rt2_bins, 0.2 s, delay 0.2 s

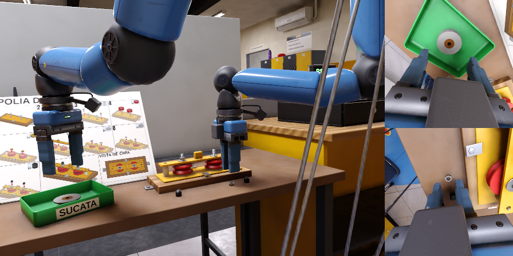R 365 -137 52, 0 0 -100, 91 -42 0, 25. L 579 205 103, 0 0 -100, 37 -93 0, 70. Base. Camera -65 460 245, 68 -72 -12, -73 -68 -5

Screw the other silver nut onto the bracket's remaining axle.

0 128 129 114 128 128 128 188 128 128 128 128 128 128 66 128 128 128
